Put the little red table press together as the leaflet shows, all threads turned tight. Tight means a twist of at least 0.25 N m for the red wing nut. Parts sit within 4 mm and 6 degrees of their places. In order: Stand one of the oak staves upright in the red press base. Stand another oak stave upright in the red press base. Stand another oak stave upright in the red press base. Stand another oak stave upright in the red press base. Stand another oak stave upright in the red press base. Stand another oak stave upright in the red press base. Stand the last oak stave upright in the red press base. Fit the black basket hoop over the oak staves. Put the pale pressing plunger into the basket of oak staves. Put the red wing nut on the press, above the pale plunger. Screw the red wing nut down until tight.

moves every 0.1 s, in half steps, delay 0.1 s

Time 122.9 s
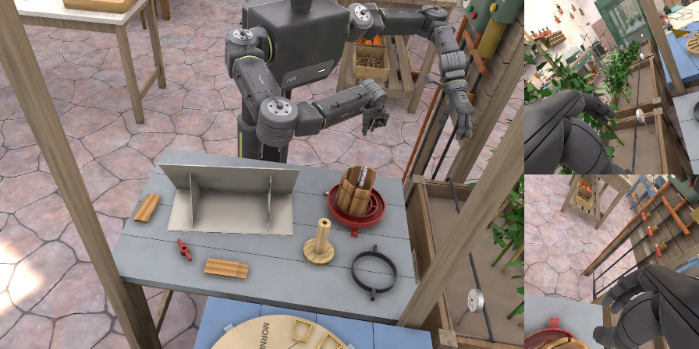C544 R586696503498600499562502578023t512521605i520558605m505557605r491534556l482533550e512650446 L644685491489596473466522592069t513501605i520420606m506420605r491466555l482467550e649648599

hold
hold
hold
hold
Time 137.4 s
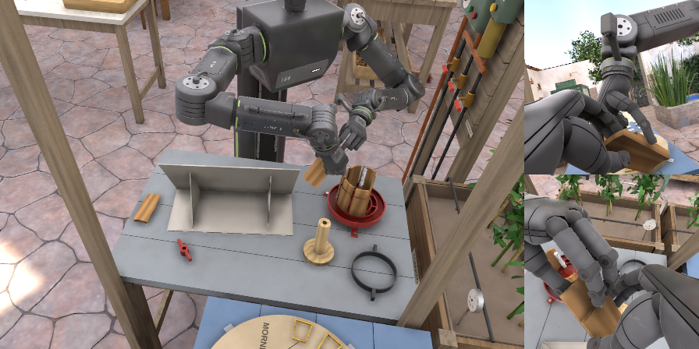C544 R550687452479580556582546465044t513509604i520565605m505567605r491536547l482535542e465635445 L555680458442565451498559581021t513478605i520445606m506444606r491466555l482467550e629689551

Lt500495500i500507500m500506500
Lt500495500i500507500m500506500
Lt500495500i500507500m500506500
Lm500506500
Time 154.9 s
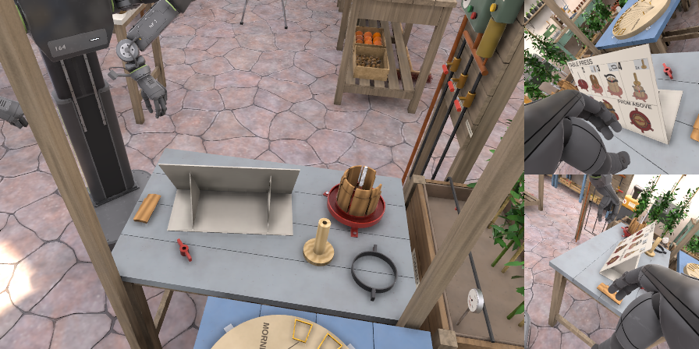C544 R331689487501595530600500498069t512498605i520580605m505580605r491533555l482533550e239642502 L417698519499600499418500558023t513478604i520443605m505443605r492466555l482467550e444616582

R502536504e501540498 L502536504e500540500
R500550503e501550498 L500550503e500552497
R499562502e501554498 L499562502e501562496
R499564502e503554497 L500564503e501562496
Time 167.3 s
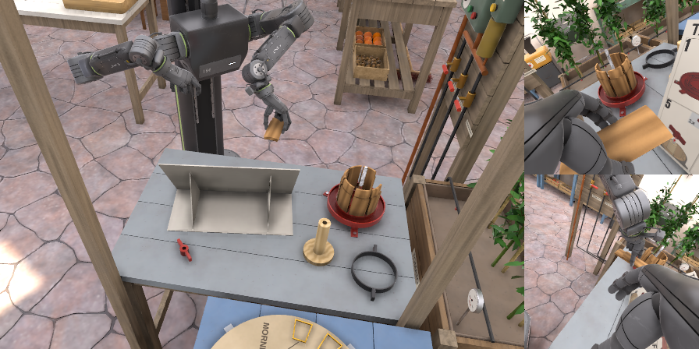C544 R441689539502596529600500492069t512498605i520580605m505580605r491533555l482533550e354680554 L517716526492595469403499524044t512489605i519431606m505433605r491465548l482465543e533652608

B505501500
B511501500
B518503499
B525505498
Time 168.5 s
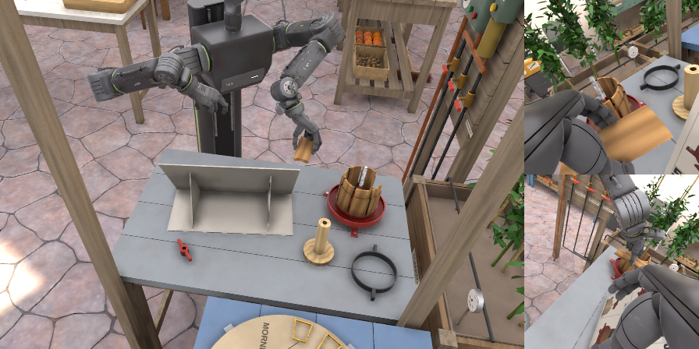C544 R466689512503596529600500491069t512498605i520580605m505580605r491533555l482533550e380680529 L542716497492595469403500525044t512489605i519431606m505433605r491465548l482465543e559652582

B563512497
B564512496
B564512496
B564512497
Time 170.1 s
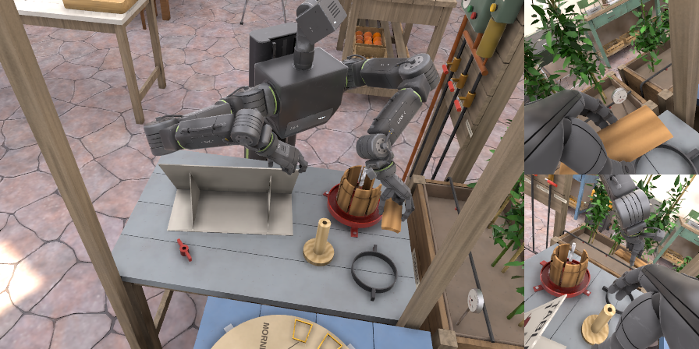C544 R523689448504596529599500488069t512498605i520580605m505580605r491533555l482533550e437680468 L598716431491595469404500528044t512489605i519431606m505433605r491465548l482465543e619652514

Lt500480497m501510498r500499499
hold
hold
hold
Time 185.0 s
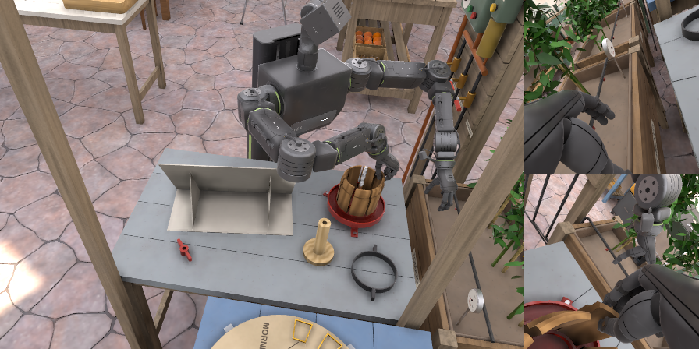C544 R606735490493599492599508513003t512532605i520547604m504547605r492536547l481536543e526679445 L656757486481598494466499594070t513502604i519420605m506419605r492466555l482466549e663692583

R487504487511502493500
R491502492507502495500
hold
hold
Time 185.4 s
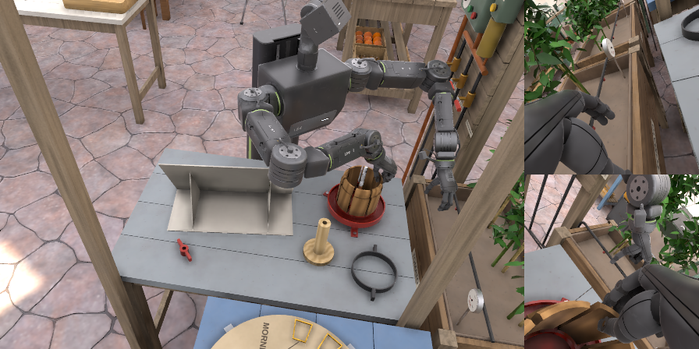C544 R605736488497600499599503511003t512532605i520547604m504547605r492536547l481536543e521682443 L656757486481598494466499594070t513502604i519420605m506419605r492466555l482466549e663692583

hold
R497498500
Rt502519493i498491497m501490495
R497500500500502500500
R499504502498504499500t502520492
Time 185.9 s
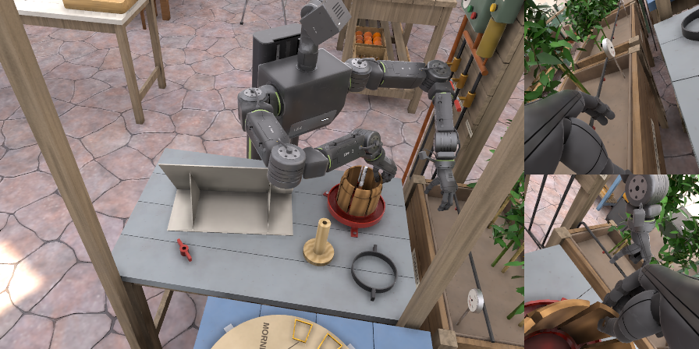C544 R605736488498600499599502511003t512532605i519547605m506547605r492536547l481536543e521683443 L656757486481598494466499594070t513502604i519420605m506419605r492466555l482466549e663692583

R497506503498506499500m499491496
R497508503498506499500t501515494i499493497m498494497
R497504503t500505498i500498499m499498499
Rt500499500i500501500m500500499 L494498498500498500500t500497500i500504500m500503500l501501501
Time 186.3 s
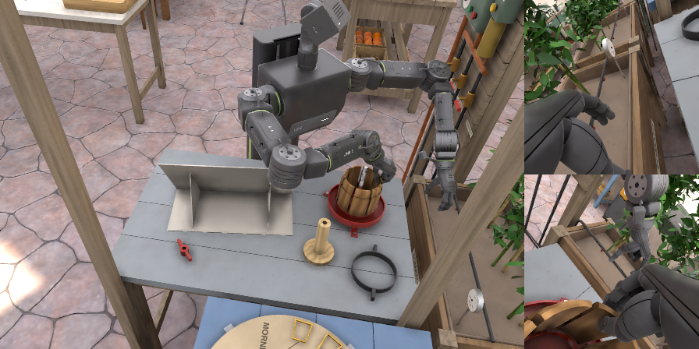C544 R605737488498600499600502508003t512531605i519547605m506547605r492536547l481536543e521683443 L656757486481598494466499594070t513502604i519420605m506419605r492466555l482466549e663692583

R497498500500502500500t500499500i500501500m501501500 L475498483508492506500t500491500i500510500m500509500
R497492500t500498500i500502500m501502500 L454498465516482513500t500488500i501514500m500512500
R497462500t500498500i500502500m500502500 L435498450520474516500t500488500i501513500m500512500
R497428500t500494500i500506500m500505500r500499501l500499501 L426498442521470512500t500489500i500511500m500512500e501502403
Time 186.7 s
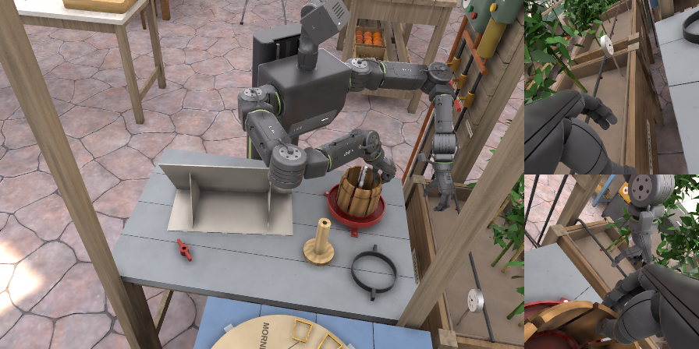C544 R605737488498600499600502507008t512529605i520549605m507549605r492536547l481536543e521683443 L652757483477597498461493592049t513492604i520432605m506429605r492466556l482467550e663693579

R485406496t500492500i500508500m499508500r500498503l501498504 L422498441519466505500t500490500i500505500m500505500e497502399
R468404492i500506500r500499505l500499503 L419498441517462498500t500497500i500503500m500505500e490502392
R439414484t500497499r500499503l501499504 L414498441513460493500t500497500m500503500e481502381
R412424478m499501500r500500502l500499503 L411498438513458490500i500501500m500502500e470508372
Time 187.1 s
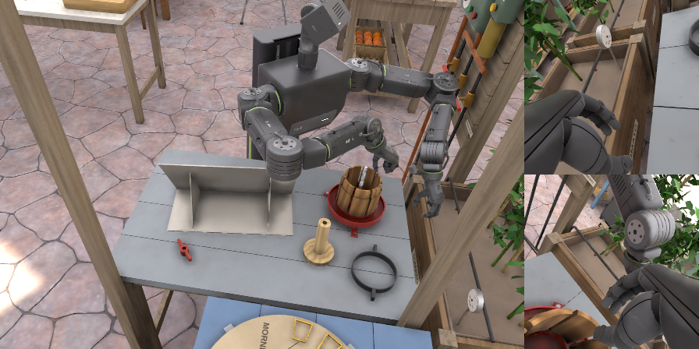C544 R602722487498600498600502507023t512521605i520556605m506557605r492534551l482534546e519676443 L639757473473596504444481581032t513483605i520440605m506438605r492466556l482467550e663693563

R390434470r500500502l500499503 L411498438514458489500t500492499i499505500m500504499r500500498l500500499e459500366
R379440468l500499502 L411496438514458489500t500498500i499500500m500501500r500500499l500499500e446486361
R374442467r500500502l500500501 L414496438513458487500t500492498i500503499m500505499r500500499l500500499e431466356
R374444467l501500501 L414498438513460487500t500502500i500498500m500499500r500500501l500500501e417454358
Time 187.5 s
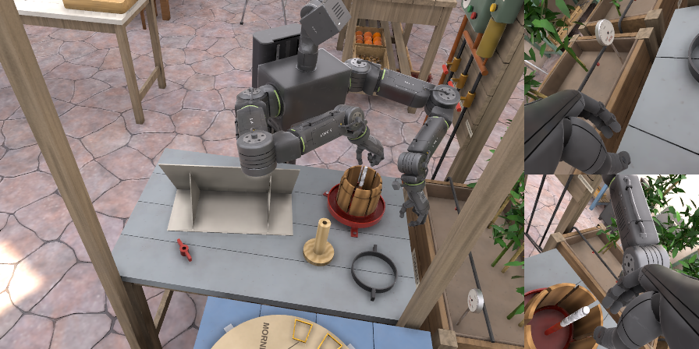C544 R585711482499600499600501507023t512521604i520557605m505557605r492534553l482533549e501670441 L625757462478597506425479563025t513479604i519442605m506441605r492466555l482467550e658693541

R374444467r500500502 L416500439510460485500
R374444467 L419502444508460484500i500498501
R376444469 L422504447502462481500e384450390
R382446471 L427506451496464479500e373444399
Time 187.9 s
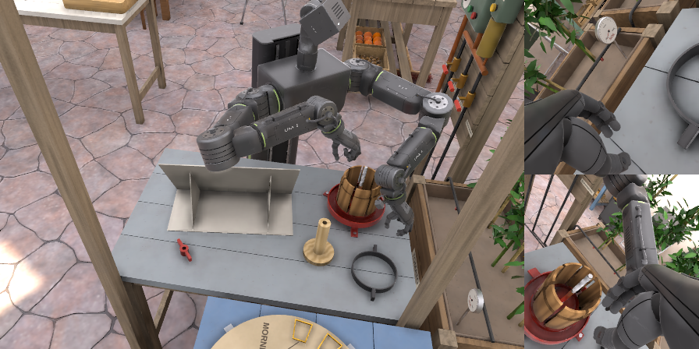C544 R564702476499600498600501507023t512521604i520557605m505557605r492534555l482533550e477670443 L612757452484598508411483542027t513480604i520440605m506440605r492466555l482467550e644687519

R416462480 L430508453492468475500e367456413
R454478491 L436510458489470476500e368470428
L457508470490480481500e403488452
Le446492477
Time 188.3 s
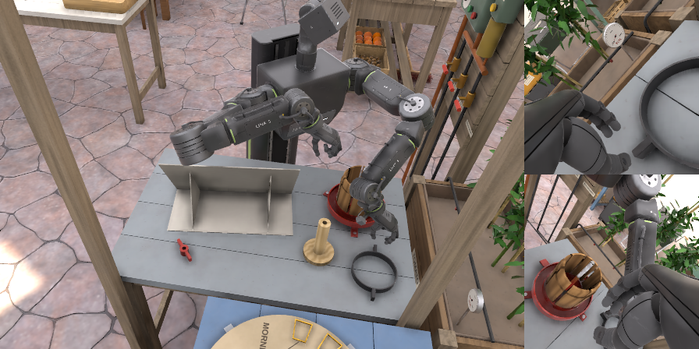C544 R551696472499600498600501507023t512521604i520557605m505557605r492534555l482533550e460672450 L602759444496600503404495527028t513480604i520440606m506440605r492466555l482467550e622679503

hold
R502500504499500502500
L499498504
hold
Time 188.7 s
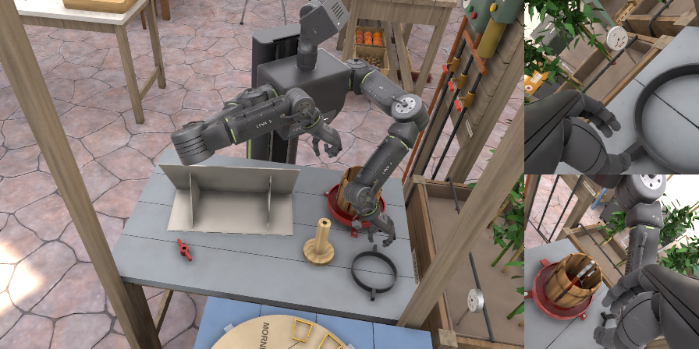C544 R551696472498600498600502507023t512521604i520557605m505557605r492534555l482533550e460672450 L599760442500600500402500522028t513480604i520440606m506440605r492466555l482467550e616678500

L500510503
L502528501e498530496
L502548501e500546497
L502558501e503560497
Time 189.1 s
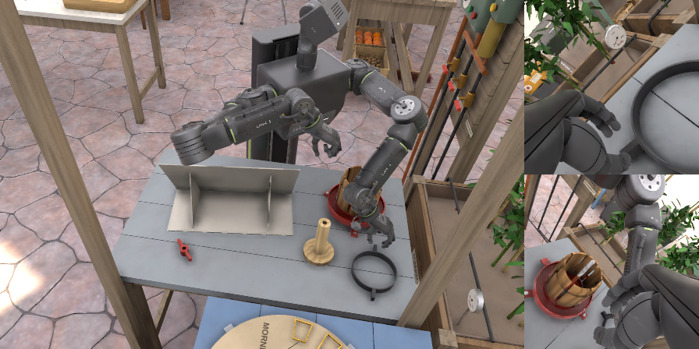C544 R551696472498600498600502507023t512521604i520557605m505557605r492534555l482533550e460672450 L599762442500600500403500522028t513480604i520440606m506440605r492466555l482467550e616679500

L500550503
L502530504
hold
hold
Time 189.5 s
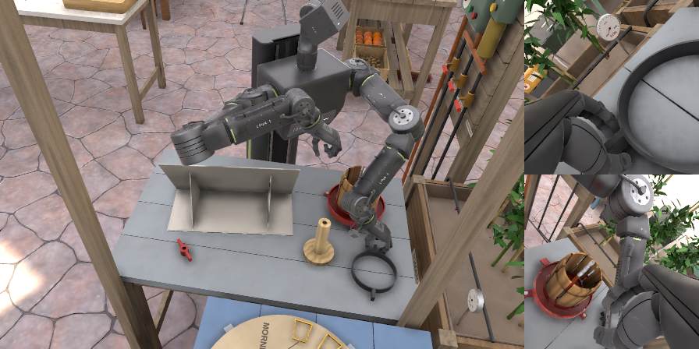C544 R551696472498600498600502507023t512521604i520557605m505557605r492534555l482533550e460672450 L599770442500600500403500522028t513480604i520440606m506440605r492466555l482467550e616687499

Lt500496501i500506500m500504501
hold
Lt500495500i500506500m500505500
Lt500494500i500506500m500506500
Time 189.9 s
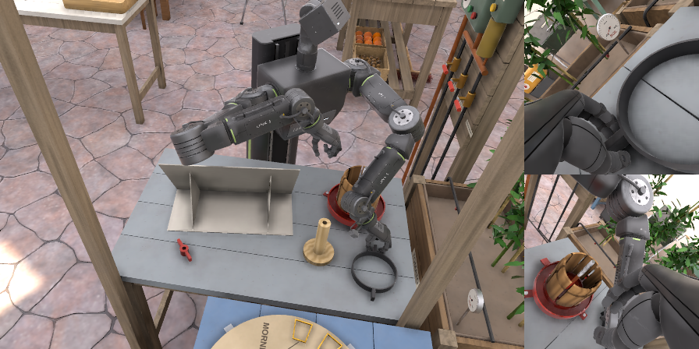C544 R551696472498600498600502507023t512521604i520557605m505557605r492534555l482533550e460672450 L599770442500600500403500522020t513477605i520446606m506444606r492466555l482467550e616687499

Lt500494500i500506500m500506500
Li500506500m500506500
Lt500494500i500506500m500506500
Lt500494499i500501499m500506499
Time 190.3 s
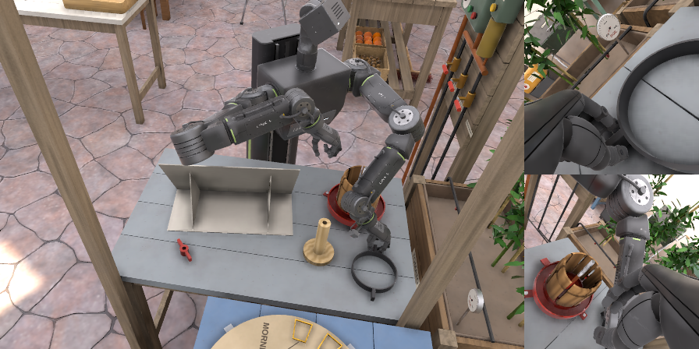C544 R551696472498600498600502507023t512521604i520557605m505557605r492534555l482533550e460672450 L599770442500600500403500522009t513472605i520451606m506450606r492466555l482467550e616687499

Lt500495499i500504499m500502499
Lt501488495i499507497m499505497r500500498l500500498
Lt501481492i498511496m499508495
Lt502479491i497512495m499509495r500500497l501500498
Ll501499498
Lr500500498
Lr500500498l500500498
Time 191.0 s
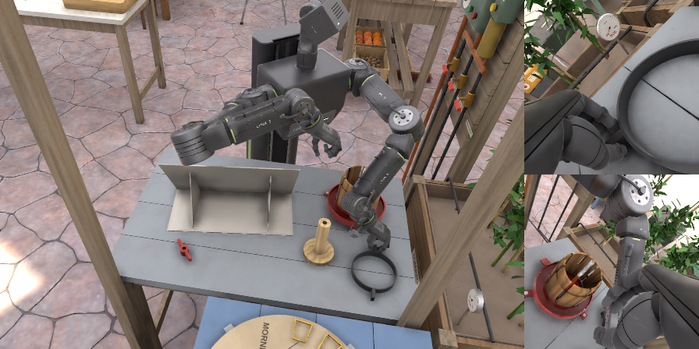C544 R551696472498600498600502507023t512521604i520557605m505557605r492534555l482533550e460672450 L599770442500600500403500522005t513470605i520453606m505452605r492466552l482467547e616687499

hold
Lr500500498l500500498
hold
Lr500500498l500499498
hold
hold
L502498504r500499499l500499499
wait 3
L502468504r500499499e502474501
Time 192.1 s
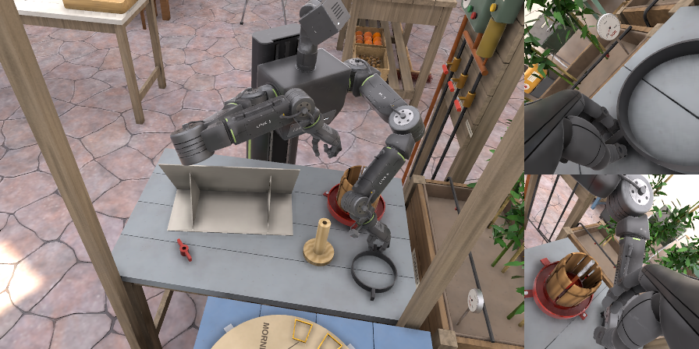C544 R551696472498600498600502507023t512521604i520557605m505557605r492534555l482533550e460672450 L599770442500600500403500522005t513470605i520453606m505452605r492465548l482465543e616687500

L502438504e502450501
L502412504e503428505
L501406506e501422508
L501404506e497422510
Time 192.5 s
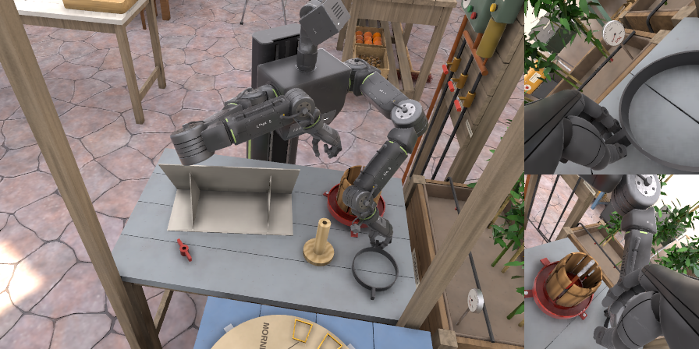C544 R551696472498600498600502507023t512521604i520557605m505557605r492534555l482533550e460672450 L600763442500600500403500522005t513470605i520453606m505453605r492465547l482465543e617681500

L502406507t503479491i497512495r499499500e496420515
L502406507e493422518
R502498504 L502406510e494424521
L503406513e494428523
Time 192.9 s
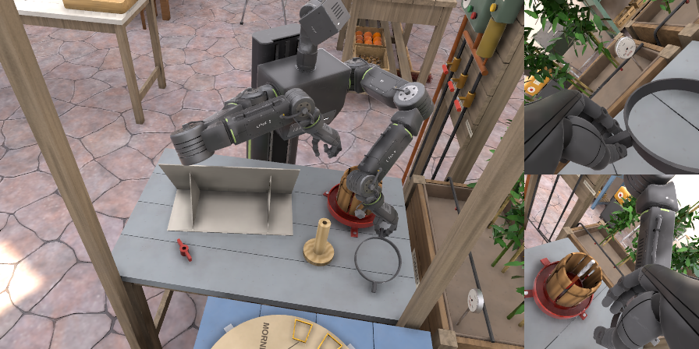C544 R551696472498600498600502507023t512521604i520557605m505557605r492534555l482533550e460672450 L600747443500600500403500522005t513470605i519453606m505453604r491464547l482465543e616667502

L503406515e494430526
L503406515e492430529
L503406515e489430532
L503406513e485434531
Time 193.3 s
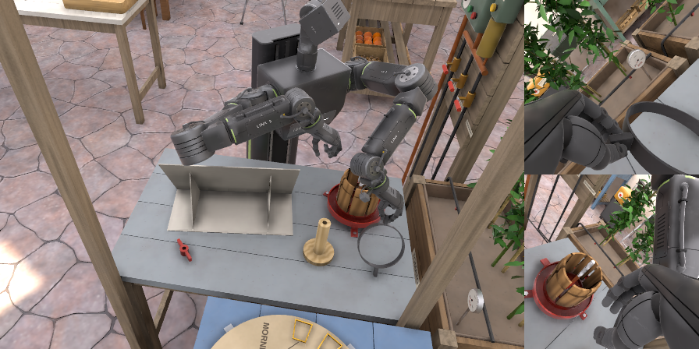C544 R551696472498600498600502507023t512521604i520557605m505557605r492534555l482533550e460672450 L600732445500600500403500522005t514470605i519452606m505453604r491464547l482465543e615654507

L501412508t501479491m500507497e482442529
L502436504e486462520
L500464503e491482508
Le496496502
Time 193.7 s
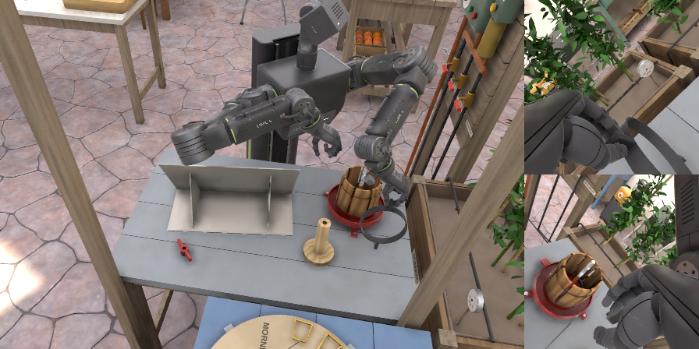C544 R551696472498600498600502507023t512521604i520557605m505557605r492534555l482533550e460672450 L601718446500600500403500522005t514470605i519452606m506453604r491464547l482465543e613644512

hold
hold
hold
R500494503 L500494503
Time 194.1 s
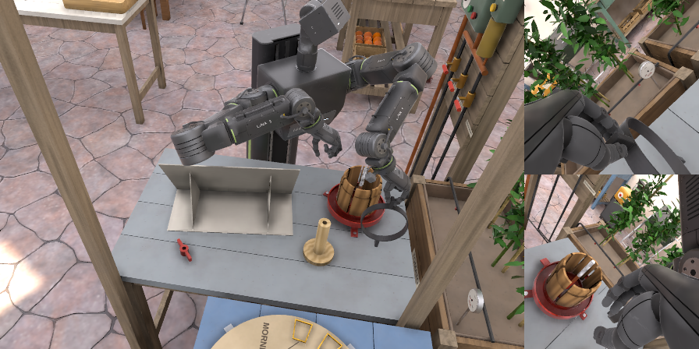C544 R551696472498600498600502507023t512521604i520557605m505557605r492534555l482533550e460672450 L601716446500600500403500522005t514470605i519452606m506453605r491464547l482465543e612643513

R500484503e499484502 L500482503e500486497
R500466503e499466502 L500464503e500468497
R500448503e500450500 L500446503e501452498
R499434504e503442500 L499434504t500479491i499512495e502444501
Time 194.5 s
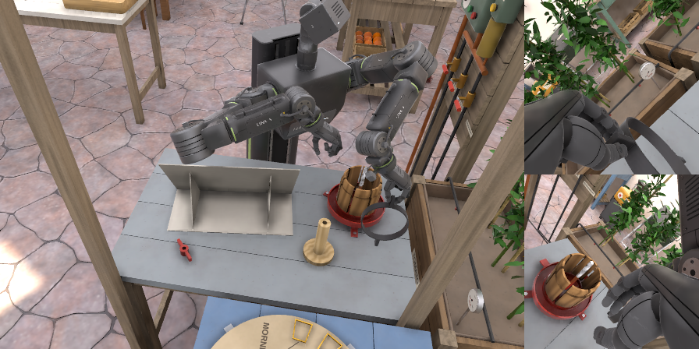C544 R551694472498600498600502507023t512521604i520557605m505557605r492534555l482533550e460669450 L601714446500600500403500522005t513470605i519452606m506453605r491464547l482465543e612641513

R501434506e503442500 L500432503e502444501
R502438504e503444500 L502436504e500446500
R502446504e501448498 L502446504e498450499
R500448503e500452500 L502448504e500450497
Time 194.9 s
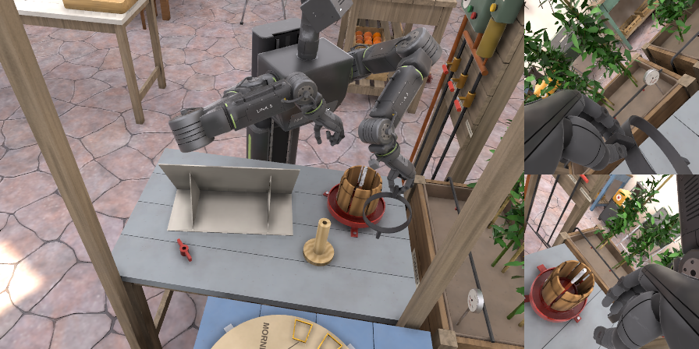C544 R551683472498600498600502507023t512521604i520557605m505557605r492534555l482533550e460660450 L600704446500600500403500522005t512470604i520453606m506452605r491464547l482465543e613632513

R500450503e500450500 L500448503e500450497
R500456503e498452499 L500454503e499452494
R500470503e497464500 L500468503e499466494
hold
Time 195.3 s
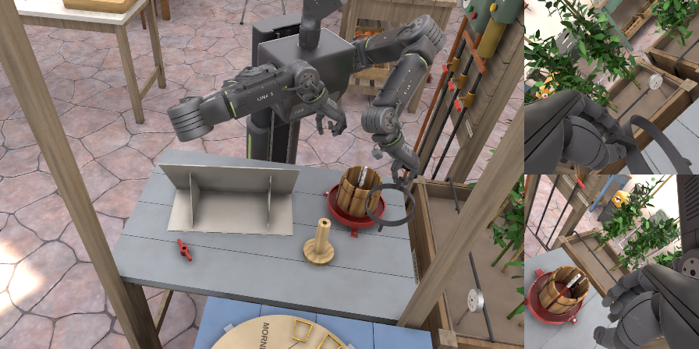C544 R551676472498600498600502507023t512521604i520557605m505557605r492534555l482533550e460651450 L601696446500600500403500522005t512470604i520453605m506452605r491464547l482465543e612623513

R500496503
hold
hold
Lt503479491m498509496
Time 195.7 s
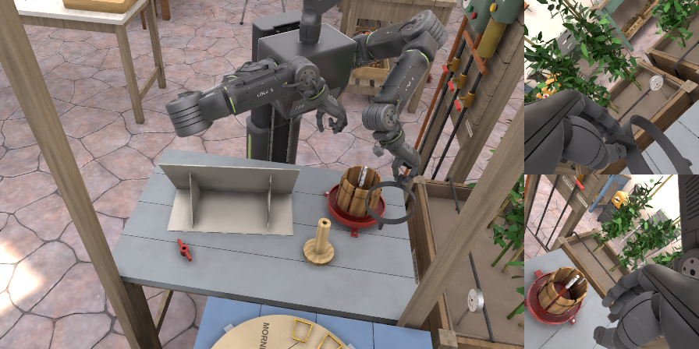C544 R551673472498600498600502507023t512521604i520557605m505557605r492534555l482533550e460649450 L601694446500600500403500522005t512470604i520453605m506452605r491464547l482465543e612621512

hold
R494486501 L497500503500504500500
R478454489 L486506501501518498500
R458420479 L473514499503532497500e506512492
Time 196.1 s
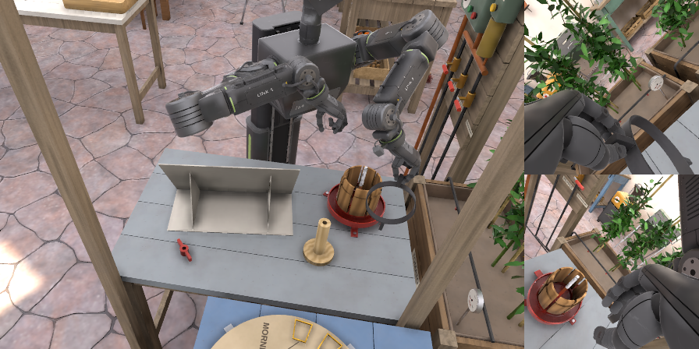C544 R551673472498600498600502507023t512521604i520557605m505557605r492534555l482533550e460649450 L601694446500600500403500522005t512470604i520453605m505452605r491464547l482465543e612621513

R444400470e462474531 L464518497504542495500e510518490
R437400467e460470537 L463520495502546494500
R429418463e451476545 L464520497502546494500
R425442459e444488550 L464520497501546496500
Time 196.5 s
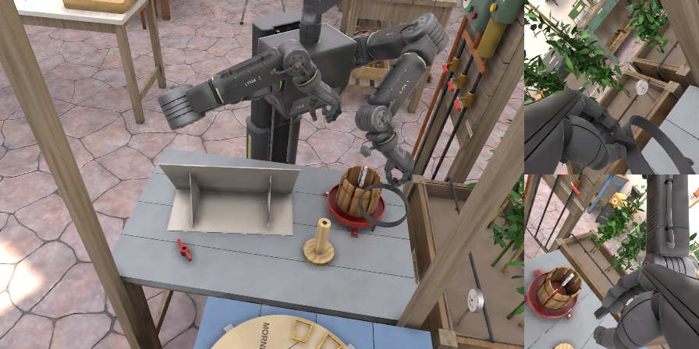C544 R544661468498600498600502507023t512521604i520557605m505557605r492534555l482533550e454646455 L596696445502600502408501539005t512470604i520453605m505452605r491464547l482465543e613623511

R420472456e436496559 L466518498503542497500e506516492
R420494456e435502563 L467516496503540497500e508518491
R437506467500500500500e450504552 L468516498504540495500
L467518496504542495500e508520491
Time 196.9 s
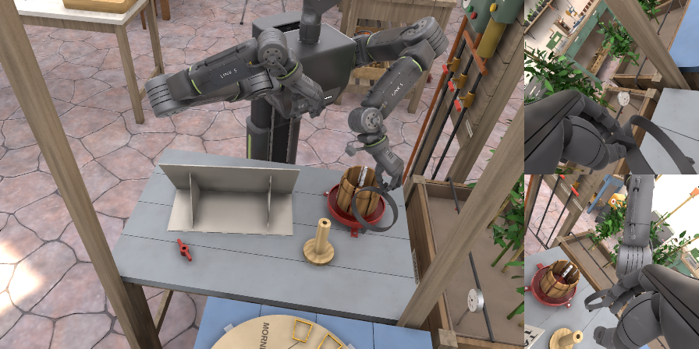C544 R530652459498600498600502507023t512521604i520557605m505557605r492534555l482533550e444644464 L590701443506600503423503564005t512470604i520453605m505452605r491464547l482465543e614625510

R488502496 L466520498504544495500e508522491
L464520497503546497500
L464520497501546496500
L464522497502546494500e513532487
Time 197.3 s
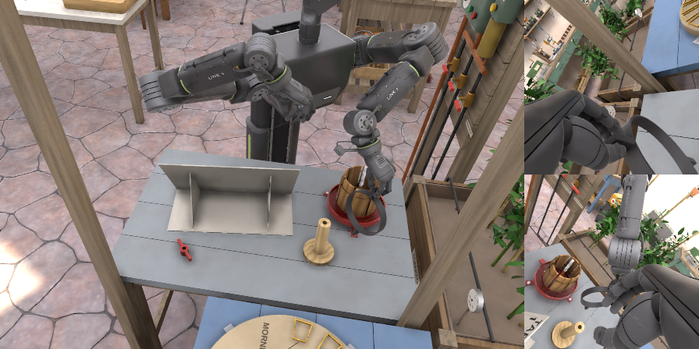C544 R525653456498600499600502507023t512521604i520557605m505557605r492534555l482533550e440645468 L584704442510599503441503581005t512470604i520453605m505452605r491464547l482465543e615628509

L461520497502546494500e513534487
R499498504 L463520495504546495500
L464520497504546495500
L464520497504546495500
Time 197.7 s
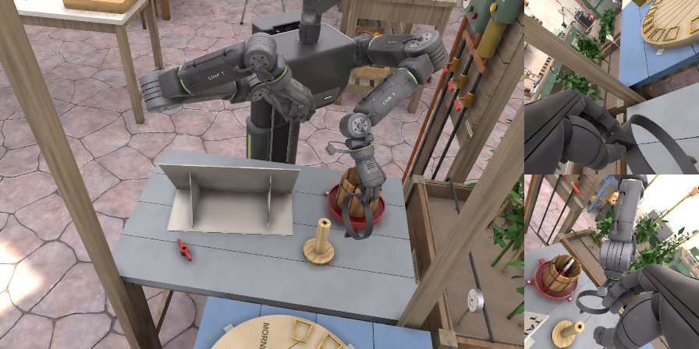C544 R525653456498600498600502507023t512521604i520557605m505557605r492534555l482533550e440645468 L578708441514599502465503594005t512470604i520453605m505452605r491464547l482465543e617632507

L463520498504546495500
L463520498503546497500e509536489
L464520497503546497500e512540489
L464522497503546497500e509536489
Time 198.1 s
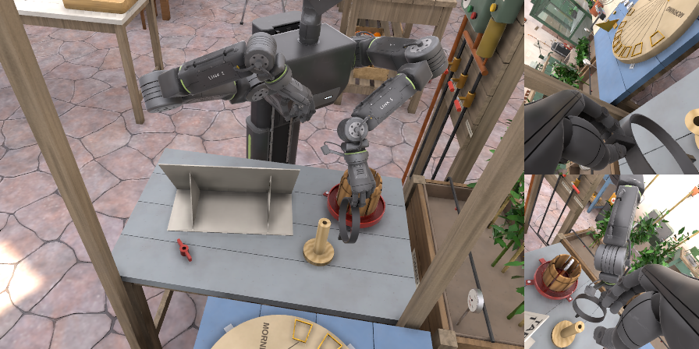C544 R525653456498600499600502507023t512521604i520557605m505557605r492534555l482533550e440645468 L572712440517599501488502599005t512470604i520453605m505452605r491464547l482465543e617636506

L475534495502536507500t504479491
L488550498504522524500
L510558500505508532500
L531554500505502532500
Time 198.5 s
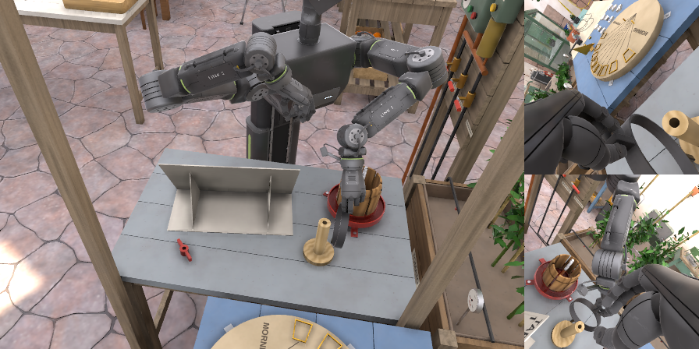C544 R525653456498600498600502507023t512521604i520557605m505557605r492534555l482533550e440645468 L567718438515599498513500599005t513470604i520453606m505452605r491464547l482465543e620643504

L554540497
L570526493501500511500
L579524492e551532529
L584522489e548532529
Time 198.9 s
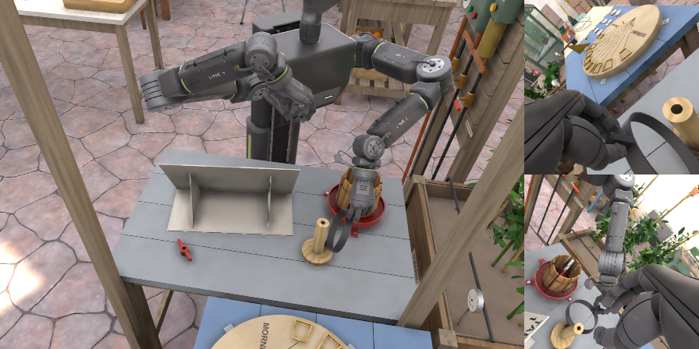C544 R526653457498600498600502507023t512521604i520557605m505557605r492534555l482533550e440645468 L573725438500600500515500599005t512470604i520453605m505452605r491464547l482465543e629650507

L587518488
L588514490
L587512491
L584518491
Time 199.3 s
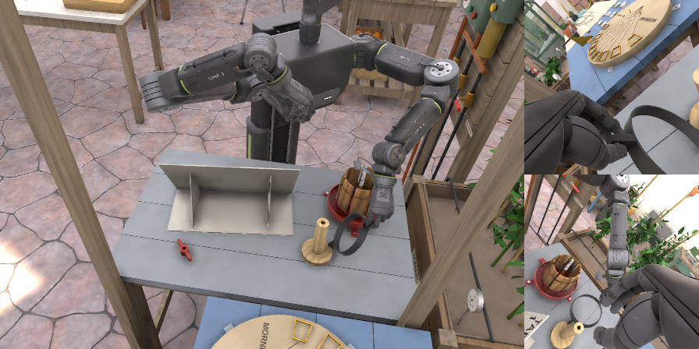C544 R525653456498600499600502507023t512521604i520557605m505557605r492534555l482533550e440645468 L585728436499600501515500599005t513470604i520453605m505452605r491464547l482465543e636655512

L582526492
L580534490
L574542491e511526506
L569552492
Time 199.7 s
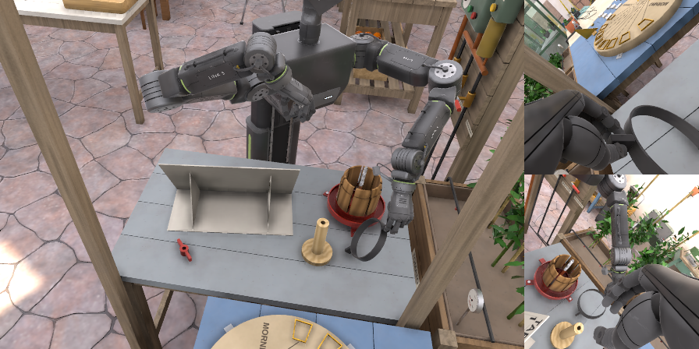C544 R525653456498600498600502507023t512521604i520557605m505557605r492534555l482533550e440645468 L599732434499600500515500599005t513470604i520453605m505452605r491464547l482465543e641658516

L562560494
L556566494
L551568495
L547572497
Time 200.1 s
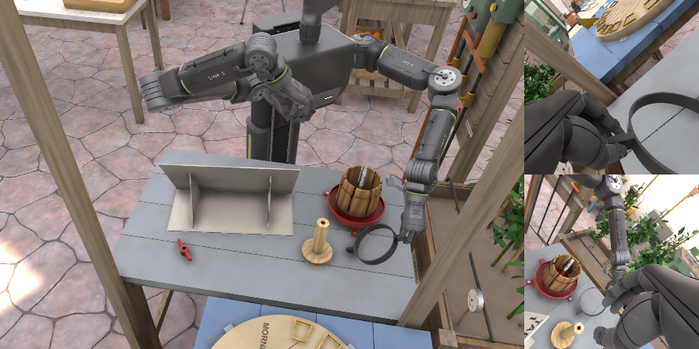C544 R525653456498600498600502507023t512521604i520557605m505557605r492534555l482533550e440645468 L612742432499600501515499599005t513470604i520453605m505452605r491464547l482465543e642664517

L538576498
L530580498e480554489
L521580499
L513578500
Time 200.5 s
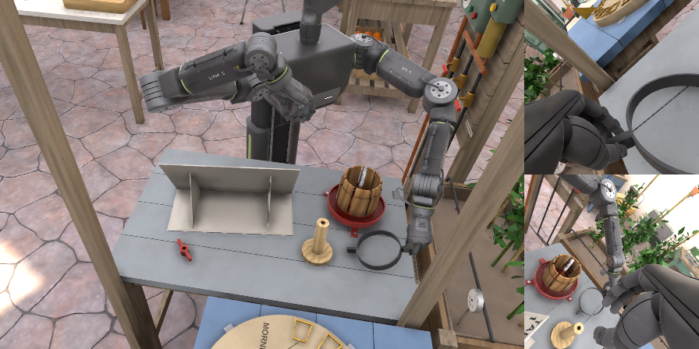C544 R525653456498600498600502507023t512521604i520557605m505557605r492534555l482533550e440645468 L619755431499600501514499599005t513470604i520453605m505452605r491464547l482465543e641674517

L507570504
L500562503
L500544503
hold
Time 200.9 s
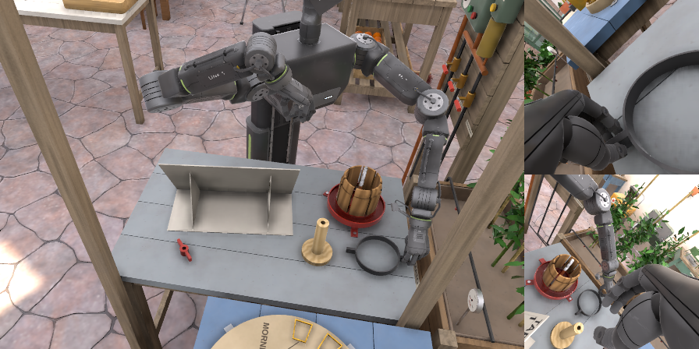C544 R525653456498600498600502507023t512521604i520557605m505557605r492534555l482533550e440645468 L621767431499600501515500599005t513470604i520453605m505452606r491464547l482465543e637683515

hold
hold
hold
L500506503
